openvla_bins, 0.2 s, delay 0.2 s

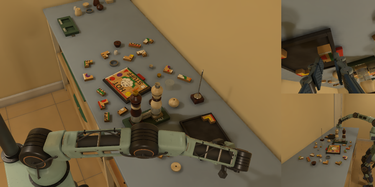R 277 230 1269, -23 1 97, -95 23 -23, 25. Base. Camera 1135, 0 -70 -72

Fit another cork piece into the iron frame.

129 131 131 128 128 128 36 128 128 128
